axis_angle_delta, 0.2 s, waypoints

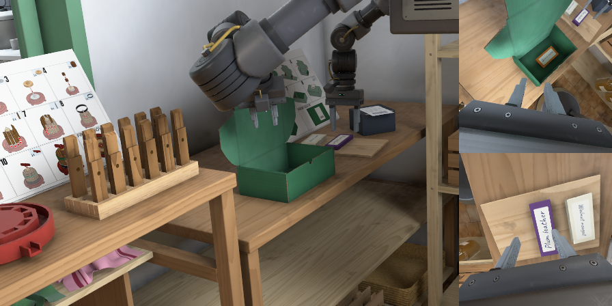R 562 -393 795, -1 10 -99, 99 14 0, 64. L 486 124 955, 29 -46 -84, -81 -59 5, 36. Base. Camera -420 1337 1331, 62 -73 -28, -78 -62 -10

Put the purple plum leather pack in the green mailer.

right position: 1.8 0.2 -1.9
left position: 0.0 0.0 0.0
base: 0.0 0.0 0.0
